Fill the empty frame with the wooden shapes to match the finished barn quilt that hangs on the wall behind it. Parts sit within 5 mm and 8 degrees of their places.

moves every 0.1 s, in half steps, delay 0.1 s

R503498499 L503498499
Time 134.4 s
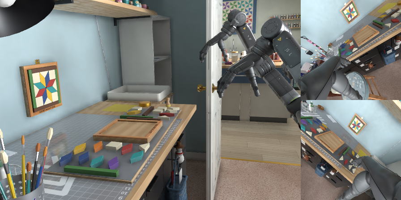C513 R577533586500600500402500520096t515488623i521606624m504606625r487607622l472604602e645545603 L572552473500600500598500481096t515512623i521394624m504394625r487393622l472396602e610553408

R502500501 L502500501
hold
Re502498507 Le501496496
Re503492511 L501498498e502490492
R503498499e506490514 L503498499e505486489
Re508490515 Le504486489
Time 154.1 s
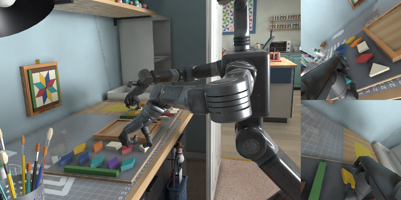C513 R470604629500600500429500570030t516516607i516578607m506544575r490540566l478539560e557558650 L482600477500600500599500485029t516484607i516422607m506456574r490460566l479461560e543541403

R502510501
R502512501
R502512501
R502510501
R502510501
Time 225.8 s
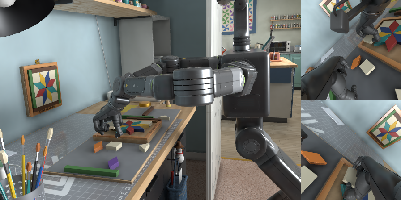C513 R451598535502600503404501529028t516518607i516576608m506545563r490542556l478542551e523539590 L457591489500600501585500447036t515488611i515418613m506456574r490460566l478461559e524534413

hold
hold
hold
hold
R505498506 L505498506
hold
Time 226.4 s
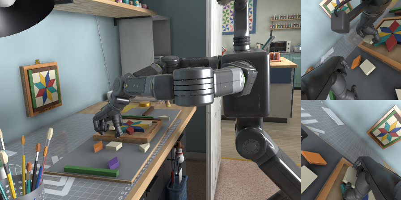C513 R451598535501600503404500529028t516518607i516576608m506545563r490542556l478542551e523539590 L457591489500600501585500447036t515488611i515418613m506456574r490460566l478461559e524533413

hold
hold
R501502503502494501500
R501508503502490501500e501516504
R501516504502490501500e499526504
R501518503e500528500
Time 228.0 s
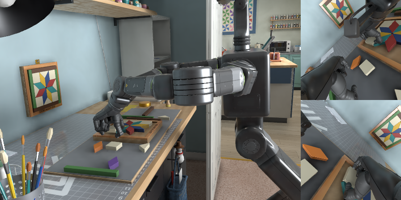C513 R452602537501600505403500523029t516517607i516578608m506545563r490542556l478542551e523546593 L457591489500600501585500447036t515488611i515418613m506456574r490460566l478461559e524533413

Rt499497502i499502502
Rt498496504i499503505
Rt498495504i499503505
Rt499495504i500501502
R504500501t499494504
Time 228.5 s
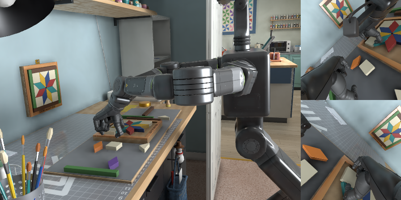C513 R452601537501600505403500524033t515515610i515582613m506545563r490542556l478542551e523546593 L457591489500600501585500447036t515488611i515418613m506456574r490460566l478461559e524533413

hold
R504500501t500494503
R505498504t501500497i500497496m500498511r500498510l501497509
R509486511t502507495i501492495
R515476526t502512494i502489496 L503496505
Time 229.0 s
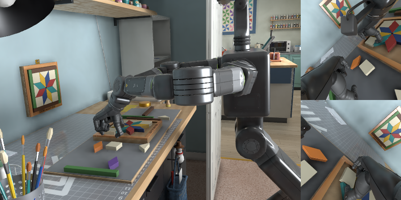C513 R452601537501600505403500523035t515512612i515581612m506544565r490542558l478541553e523545593 L457591489500600501585500447036t515488611i515418613m506456574r490460566l478461559e524533414

R528476559i501490499l500500502 L506500523499494502500
R542488593497502501500i501495500 L509506545499488502500
R551494618t500500499i500496500e532494621 L513514573498482499500
R555498628498502499500t500499500i500498500e545492625 L513522588498478499500e437488560
R558498631498502499500t500499500e556494622 L511532573500480500500e447494555
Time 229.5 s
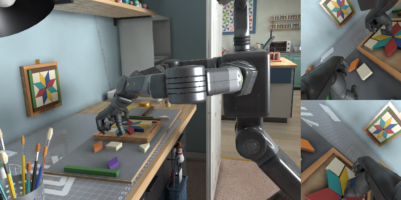C513 R459597553500600504403499524017t517524606i517569608m506543574r490541566l479539560e527544612 L458593497500600500588500453036t515488611i515418613m506456574r490460566l478461559e519532418

R558498631t501503501e568498617 L507534540499488502500
R558498629498502499500t500501500i500499499e580498615 L506526514
R558498629t500503499i501495498m500500499r500500499l500500499e585498604 L503512503
R558496629t500501500i500499500m500500501r500499500l501500500e594498596
R558498631498502499500t500504499i500497499m500500499r500500499l500500499e602496588 L502498501
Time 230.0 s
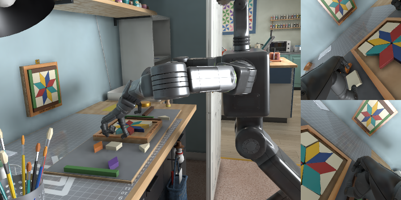C513 R473597585500600502403499526015t517525606i517566607m506543574r490541566l479539560e545543642 L459600507500600500592500462036t515488611i515418613m506456574r490460566l478461559e511532426

R558498631t500501501i499502501m500501501r500500501l500500501e609496580
R557500628e611498568
R553500621498500499500e607502554
R547502607i500501500e594502540
R534514573498502499500l500500499e566502525
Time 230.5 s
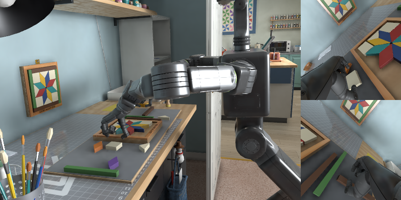C513 R486597618500600501404500527013t517527607i517566608m506544574r490540566l479539560e572542661 L459600507500600500592500461036t515488611i515418613m506456574r490460566l478461559e511532426

R521524542
R508522515
R503510505
R500502500
hold
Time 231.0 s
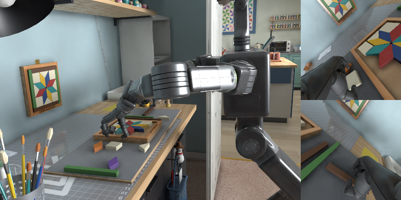C513 R491602628500600500404500527013t517527607i517567608m506544574r490540566l478539559e581543664 L459600507500600500592500461036t515488611i515418613m506456574r490460566l478461559e511532426

hold
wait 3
R501496496 L501498498
hold
hold
L503498499
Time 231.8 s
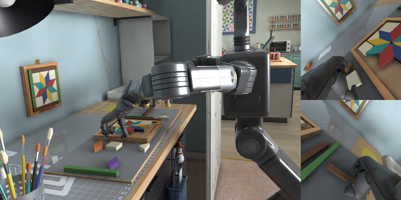C513 R491602628500600500404500527013t517527607i517567608m506544574r490540566l478539559e581543664 L459600507500600500592500461036t515488611i515418613m506456574r490460566l478461559e511532426

hold
L503498499
R502504501
R502516501
R502524501
R503526499
R503520499
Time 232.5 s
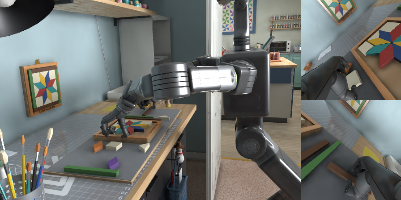C513 R491605628500600500404500527013t517527607i517567608m506544574r490540566l478539559e581545664 L459600507500600500592500461036t515488611i515418613m506456574r490460566l478461559e511532426

R503512499
R503506499t501505499i501495500
hold
Ri500495500
Rt500502500i500495500
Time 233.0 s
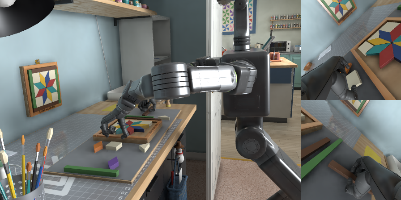C513 R491608628500600500404500528008t518531606i518563608m506544574r490540566l478539559e581546664 L459600507500600500592500461036t515488611i515418613m506456574r490460566l478461559e511532426

Rt500499499i500498499
R502498501t500503498i501495497m500500498r500500498l501500498
Rt501507496i502492495m500500497r500500497
Rt501509497m500500497l501501497
Rt501510496i502490495m500500497r500500497
Rm500500497r500500497l501500498
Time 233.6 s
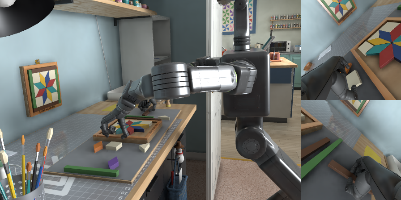C513 R491608628500600500404500527006t518531606i519561608m506544572r490540564l479539557e581546664 L459600507500600500592500461036t515488611i515418613m506456574r490460566l478461559e511532426

Rm500500497r500500497l500500498
Ri501489495m500500497r500500497l500500498
hold
R500498500m500500497r500501497l500501498
R502496501
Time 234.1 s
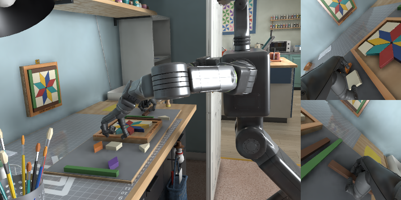C513 R491608628500600500404500527006t517532606i518562608m506544567r490540560l479540554e581546664 L459600507500600500592500461036t515488611i515418613m506456574r490460566l478461559e511532426

R502494501m500500497r500501498l500501498
R502486501
R501470498m500501498r499501499l500501499
R497450491
R489430476
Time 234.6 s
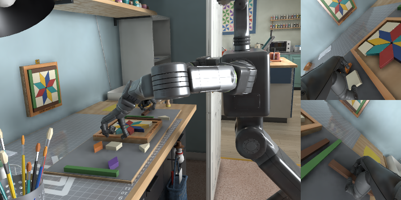C513 R491606628500600500404500527006t518531607i518561608m506544563r490541557l478541552e581545664 L459600507500600500592500461036t515488611i515418613m506456574r490460566l478461559e511532426

R472436447t500509495r500501499e454474486
R451464414e416482468
R437490393500500500500e392494450
R431498384e387502438
R431496384e394502430
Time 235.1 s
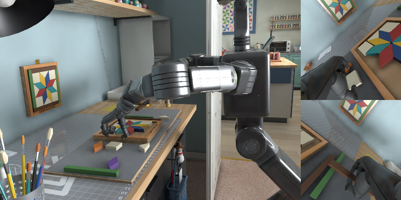C513 R482595613500600500404500527007t518531607i518561608m506545563r490542556l478542551e566541658 L459600507500600499592500461036t515488611i515418613m506456574r490460566l478461559e511533426

R433498385497500501500e399504421
R435498386e407504415
R437498386497502501500e412504406
R435496386e419502397
R434496388e429504392
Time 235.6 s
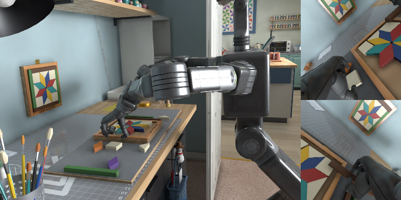C513 R465595584500600499404501528007t518531607i518561608m506545563r490543556l478542551e541542638 L459600507500600500592500461036t515488611i515418613m506456574r490460566l478461559e511533426

R437498393e439504391
R443498401e450504392
R455502421e466506412
R468506446499500504500e480508437
R483510474
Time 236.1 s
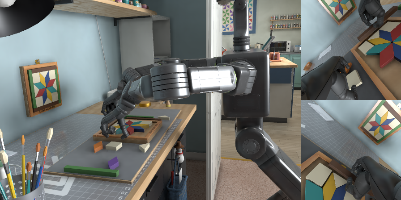C513 R449595558500600498404501528007t518531607i518561608m506545563r490543556l478542551e527542611 L459600507500600500592500461036t515488611i515418613m506456574r490460566l478461559e511533426

R494508492
hold
hold
hold
hold
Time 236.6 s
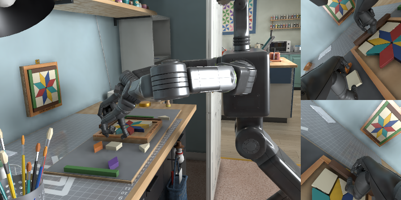C513 R447597554499600498404500528007t518531607i518561608m506545563r490543556l478542551e526544607 L459600507500600500592500461036t515488611i515418613m506456574r490460566l478461559e511532426

hold
R503498503
R503498505
hold
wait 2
R504504501500496500500 L502508501
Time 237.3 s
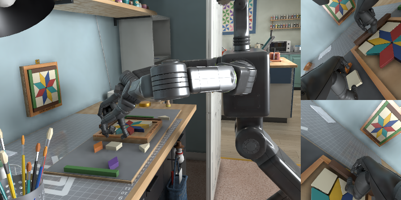C513 R447597554499600498404500528007t518531607i518561608m506545563r490543556l478542551e526544607 L459600507500600500592500461036t515488611i515418613m506456574r490460566l478461559e511532426

R503510503501492498500 L502520501
R503512503501492498500 L504532501500498500500
R501510503 L502532501
R504506499t499509495i503489493 L502526501
R508502496 L502514501t501497496i501503496
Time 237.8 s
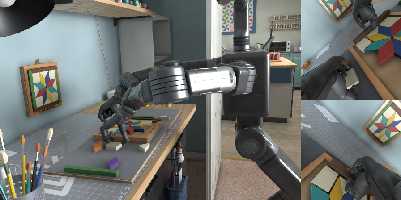C513 R447600555500600498403501524007t518531607i518561608m506545563r490543556l478542551e526545608 L459607507500600500593500462036t515488611i515418613m506456574r490460566l478461559e510535427

R509498497 L504506501t501495495i501505495
R509498499 Lt501495496
R506502502 Lt501495498i501504498
R504506501i500490495 Lt500498500i500501500
R502508501 Lt500495500i501506499m500500498r500500498l501500498
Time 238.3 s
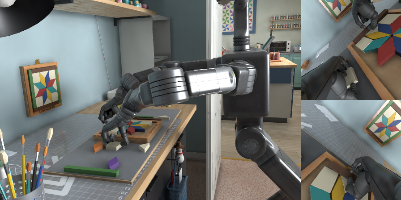C513 R448601554500600498403500524006t517532607i520561607m506545563r490543556l478542551e526546608 L459608507500600500593500462029t516483607i516422608m506456574r490460566l478461559e510536427

R502506501t500507496i500492496 Lt500491499i501510498m500500497r500500497
Rt501502499i501497499 L502496501m500500497l501499497
Rt501499500i501500500 L502494501t501488497i502512496m500500497r500500497
Ri501501500 Lm500500497r500500497l500500498
Rt500498500i500503500 Lm500500497r500500497l500500498
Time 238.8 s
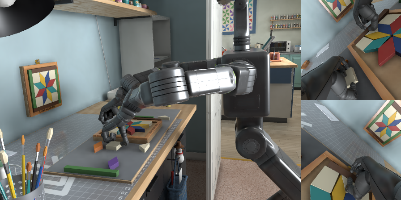C513 R448602554500600498403500524007t517531607i520561608m506545563r490543556l478542551e526547608 L459608507500600500593500462027t516482607i516423608m506456570r490460562l479460556e510536427

Rt500498500 Lm500500497r500500497l500500498
Rt500498500
Rt500498500 Lm500500497r500499497l500499498
hold
Rt500501500i499501500m500499505r500500503l501498502 Lm500500497l500499498
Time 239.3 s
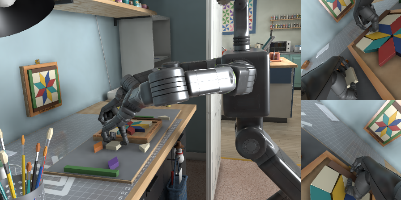C513 R448602554500600498403500524011t517528607i520564608m506545563r490543556l478542551e526547608 L459608507500600500593500462027t516482607i516423608m506456566r491459558l479460553e510536427

R504494501t500498500i498504500m500499506r500499504l500499502 L501492503m500499498r499499499
R504476501t499493499i497509500m500500506r500498507l501498505 L502478501
R505458506500496500500t497488500i497513500m500500506r500499504l500500504 L505460504
R512448535502478501500t497485508i497516509m500499505r500501503l500499502 L518442516m500499499r500498499l500499499
R522450570504456499500t498485515i498517517m500499504r500500502l500500502e530472585 L536434534500496500500e493468515
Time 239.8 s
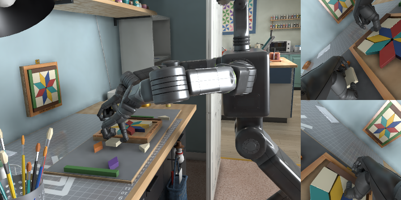C513 R448597554500600498402500522025t516519607i517575608m506544571r490541563l478540556e526545609 L459603507500600500593500462028t516482607i516423608m506455563r490458557l478459552e511535426

R531466604505434497500t498483515i499516515r500499503e552482617 L561452565498492499500e472470537
R536484620506422495500t501486510i500509508e561496615 L580478586496490501500e455478564
R537500623506420495500t502492504i500506502l500500502e565510602 L584498587496492501500e449488576
R535500618506420495500t501497501 L573500575497492501500e457488577
R534498613504422493500t500499500 L557504553497492501500e466494569
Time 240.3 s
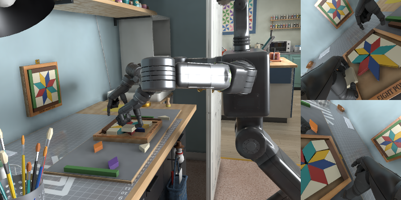C513 R456592581502600504407503464056t516498625i515596626m506543574r490540566l478540559e538542634 L475596524499600498595500468028t516482607i516423608m506454563r490457556l478458551e504529437

R533498615504422493500l501499501 L541508536
R534500613505424491500 L523510520
R533500611505424491500 L510508509
R527508588502438492500
R518520556502460494500
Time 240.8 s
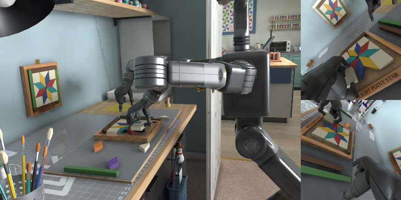C513 R464592609504599510448510415057t515498624i515597626m506543574r490540566l479539560e547546643 L482598531499600497596500471028t516482607i516423608m506454563r490457556l478458551e498529448

R511524526503478497500
R506516508
hold
hold
hold
hold
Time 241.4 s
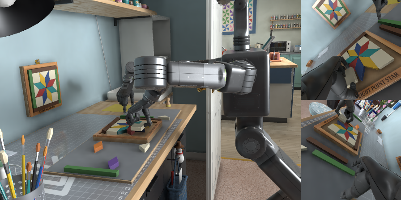C513 R465596614504599511460512409057t515497624i515597626m506543574r490540566l479539560e546548642 L482598531499600497596500471028t516482607i516423608m506454563r490457556l478458551e498529448

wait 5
R503498499
hold
R503498499
hold
hold
R499484491
R492470479
R477472447500500500500
R464486420
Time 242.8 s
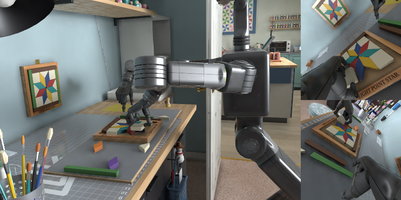C513 R464593612504599511460512409057t515497624i515597626m506543574r490540566l479539560e545547641 L482598531499600497596500471028t516482607i516423608m506454563r490457556l478458551e498529448

R455496400e445490433
R457498403
R467498423500500500500
R479502447
R491510476
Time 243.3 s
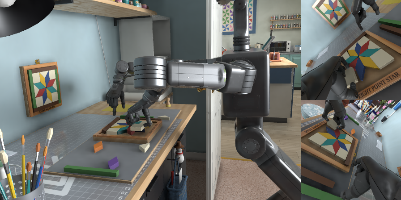C513 R454593590505599511460513409057t515497624i515597626m506543574r490540566l479539560e534545626 L482598530499600497596500471028t516482607i516423608m506454563r490457556l478458551e498529448

R499520491
R502522501
R502518501 L502498501
R504510501
R506506500
